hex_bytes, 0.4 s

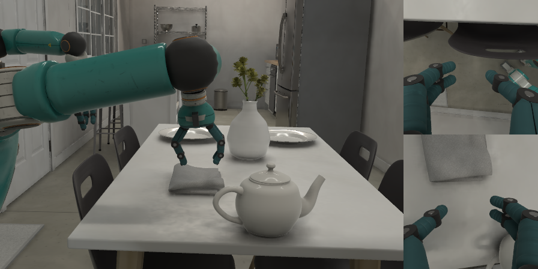R 3 277 1112, 12 98 18, 99 -12 -2, 64, tips 0 -45 145, 12 37 147, -12 37 147. L -348 235 1373, 10 99 10, -4 11 -99, 45, tips 0 31 146, 12 -31 147, -12 -31 147. Camera 1140, 0 19 98, 100 -2 0

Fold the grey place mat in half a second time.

900964A107D08FD7CBA858008738018007E18018007D47FB800800800800800800A46800800800800800800800800800
